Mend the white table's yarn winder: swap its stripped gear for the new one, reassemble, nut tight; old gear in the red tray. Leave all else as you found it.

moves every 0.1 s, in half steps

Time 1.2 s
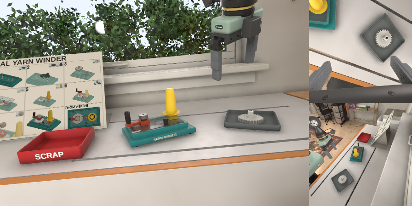C515 R548516378508594534584476548110e609427306

hold
hold
R496496502502502501500
R492488504504506501500
R488482505507510501500e482496488
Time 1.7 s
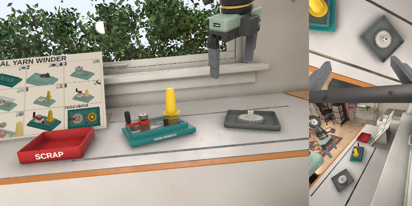C515 R546514379508593535586475545110e608427306

R484476507509514502500e473496483
R475472508510516503500e467496483
R470470509510518503500e461496484
R464472509512522505500e454498483
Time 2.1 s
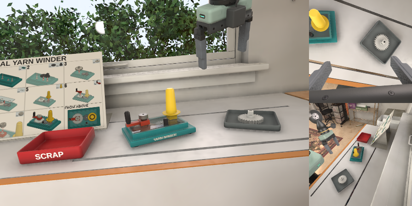C515 R541509380511591540591474534110e601426302

R457474509513524506500e449500487
R450478508513526506500
R444484508511528506500
R440494507509528508500e434506505
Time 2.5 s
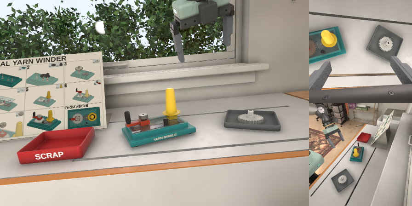C515 R529504383516587546597477509110e588426300

R437506508508528509500e435510514
R437516511505530509500e433514525
R430526507503530513500e434518534
R433536510499532514500e439522543
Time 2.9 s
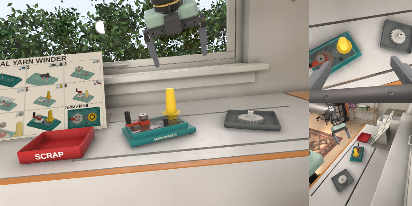C515 R514508384520587545598485485110e574429305

R437544511496534515500e444526552
R440550510493534515500e453528560
R444550511490534518500e462530565
R450548511489536520500e473532568
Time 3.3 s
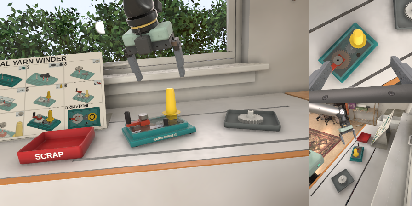C515 R501519387520592534591495460110e563436318

R456546510488536518500e481532570
R461540512485534519500e489532571
R466534513484534520500e498532568
R470526514485534519500e504532565
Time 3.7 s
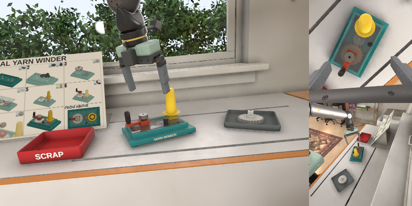C515 R493527389514597520579501439110e560443334

R476520514483532517500e509530559
R482514516485528516500e514526553
R486506517486524514500e514522545
R489502514488522511500e515518538
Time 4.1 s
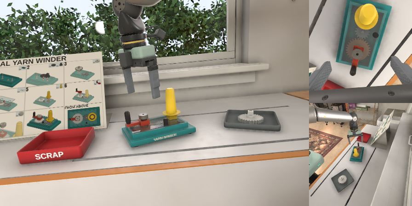C515 R489530393505600505562501421110e562449346

R491502511491518511500e514516530
R495502509494514508500e512512520
R498500506496508505500e507508514
hold
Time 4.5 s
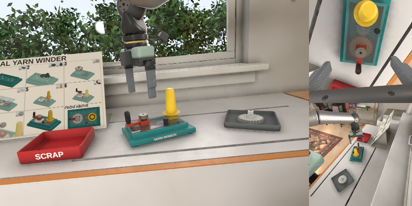C515 R488530395500600500555500416110e565452351

hold
R500500500500500500460
R500500500500500500460
R500500500500500500460
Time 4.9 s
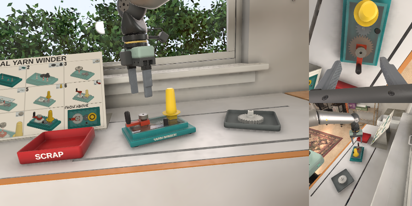C515 R488530395500600500554500416071e565452351

R500500500500500500464
hold
hold
hold
R500500500500526500500
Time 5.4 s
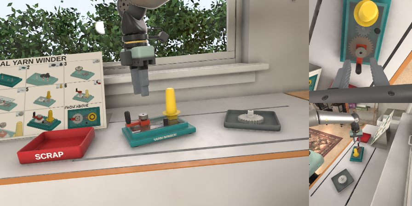C515 R488530395500600500554500416035e565452351

R500500500500568500500
R500500500500592500500
R500500500500598500500
R500498500500598500500
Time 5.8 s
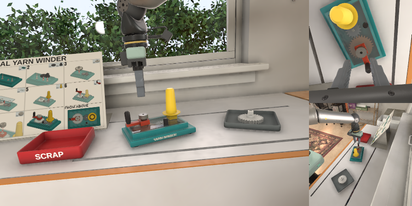C515 R488530395500600500495500400035e562450347

R500498500500598500500
R500500500500598500500
R500500500500598500500
R500500500500598500500
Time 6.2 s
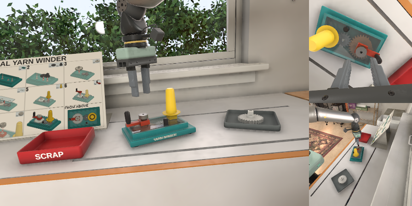C515 R488530395501600500428500431035e559449343

R500500500502598501500
R500500500502598501500
R500500500500598500500
R500500500500598500500
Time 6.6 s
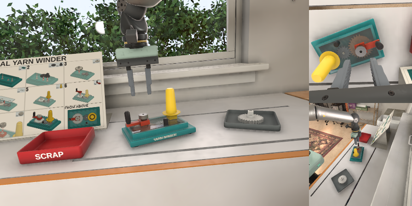C515 R488530395500600500400500491035e556448339

R500500500500598500500
R500500500499598502500
R500500500499598502500
R501500498500598500500
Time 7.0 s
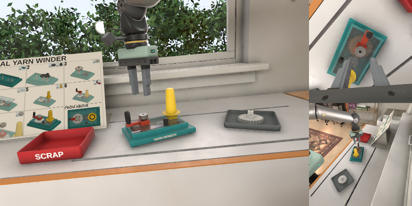C515 R488530395500600500421500562035e553448336

R500500500501598498500
R500506500500576500500
R498514499500542500500
R500524500500528500500
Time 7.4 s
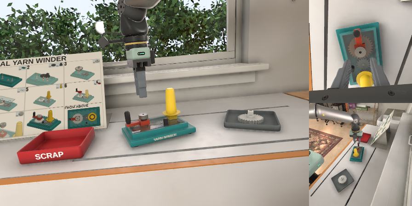C515 R488531395500600500475500597035e550448334

R498534499500528500500
R498540499500530500500
R498542499500532500500
R500538500500526500500
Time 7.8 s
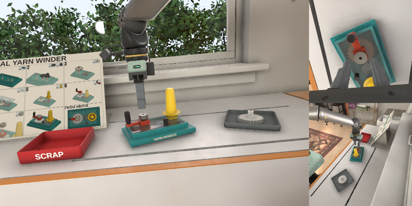C515 R487539394500600500499500600035e547450334

R500532500500514500500
R500526500500506500500
R500522500
R500516500
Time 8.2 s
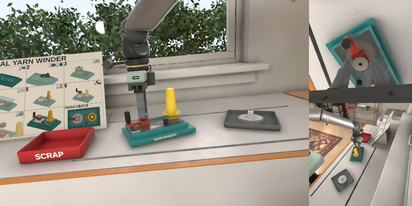C515 R487545394500600499506501600035e545452335

hold
hold
R500500500500500500465
hold
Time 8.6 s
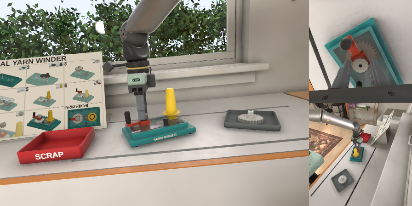C515 R487547394500600499506501600026e545452335

hold
hold
hold
R500500500500472500500
R500500500500430500500
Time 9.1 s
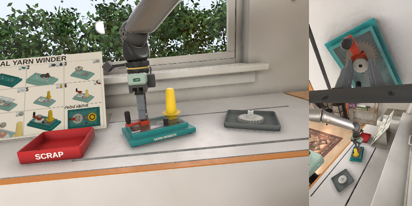C515 R487547394500600499498501600026e546452335

R500500500500402500500
R500500500500396500500
R500500500500396500500
R500500500499396502500
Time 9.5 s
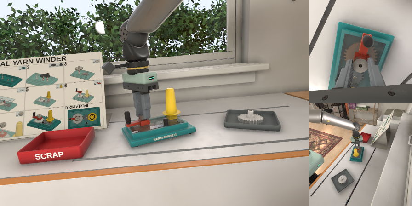C515 R487547394500600500428500570026e549452339

R500500500499396502500
R500500500500398500500
R500500500500398500500
R500500500500396500500e523504526
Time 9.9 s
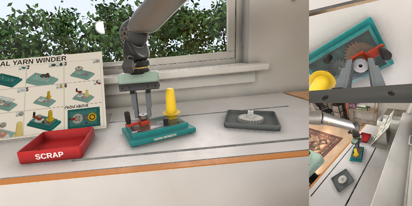C515 R487547394500600500400500498026e553452343

R500500500500396500500
R500500500499398502500
R500500500500398500500
R500500500500396500500
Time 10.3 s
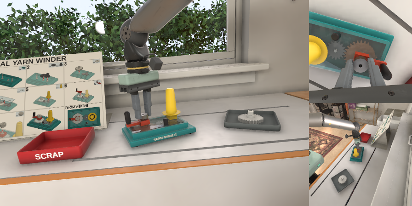C515 R487546394500600500432500427026e558454349

R500502500499396502500
R500502500500398500500
R500502500500398500500
R500502500497398500500
